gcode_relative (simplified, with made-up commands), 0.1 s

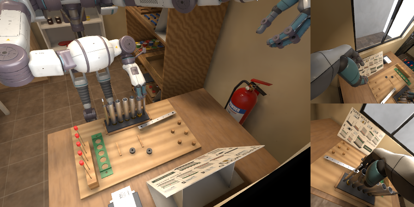R 509 197 203, 0 -2 -100, 100 0 0, 16, tips 21 41 152, 34 78 154, 9 76 154. L 809 542 596, -26 -47 -85, -96 21 18, 42, tips 22 -27 153, 30 -89 155, 6 -89 154. Base. Camera 1145 -17 807, -63 32 -71, 41 91 4

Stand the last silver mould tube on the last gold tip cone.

T1 G91 G1 X-0.8 Y-0.6 Z-1.0 A0.0 B0.0 C0.0 S0.7
